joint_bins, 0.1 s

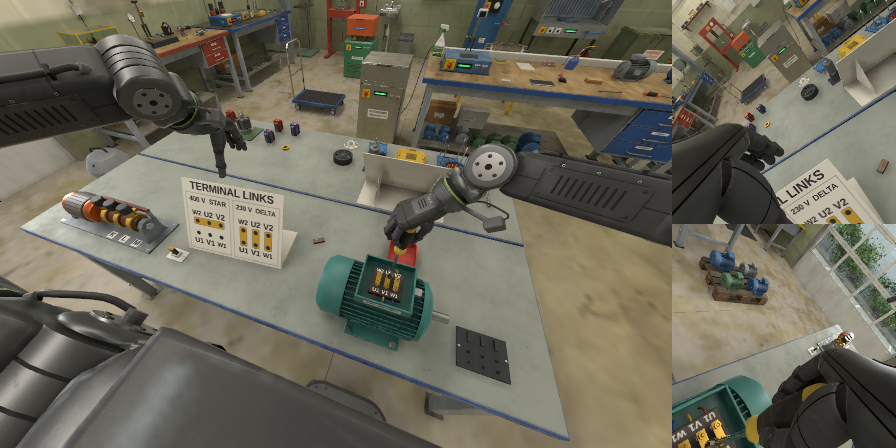R joints 99 34 -102 102 124 -57 -58, 440 -21 415, 4 1 -100, -39 92 -1, 22, tips 13 22 104, 18 54 105, 3 59 105, -11 50 102, -23 53 91. L joints 8 109 4 125 83 -64 53, 444 369 527, 0 0 -100, -98 -21 0, 81, tips 13 10 103, 18 -89 104, 3 -90 105, -11 -90 102, -24 -88 86. Torso joints 937. Base. Camera 127 26 803, 61 21 -77, 33 -94 0

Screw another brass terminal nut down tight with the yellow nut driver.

127 126 129 124 129 123 120 24 128 128 128 128 128 128 128 128 128 128 128 128 128 128 128 128 128 128 128 128 128 128 255 128 128 128 128 128 128 128 128 128 128 128 128 128 128 128 128 128 128 128
